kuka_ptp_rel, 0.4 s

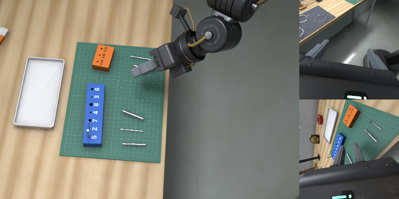R joints -49 64 61 120 -68 -42 -2, 358 -696 68, 54 -47 -69, -80 -5 -60, 25. L joints 75 38 -57 102 -66 20 -127, 530 80 189, -3 -83 -56, -96 17 -20, 110. Torso joints 638. Camera 765 -274 1015, -35 -33 -88, -75 66 5

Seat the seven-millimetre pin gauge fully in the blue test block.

R: PTP_REL {A1 -3.07, A2 -2.26, A3 -2.43, A4 4.62, A5 -2.93, A6 -10.66, A7 -27.79}
